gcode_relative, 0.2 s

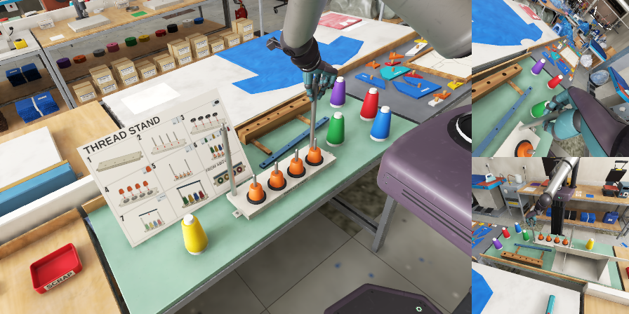R 524 -11 219, 0 0 -100, 28 -96 0, 7, tips 15 34 124, 24 57 125, 6 56 124, -10 43 56, -22 42 51. Base. Camera -110 528 690, 71 -29 -64, -46 -88 -11

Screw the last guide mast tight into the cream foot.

G91 G1 X-0.1 Y0.4 Z-0.1 A0.4 B-0.1 C-23.8 S0.0
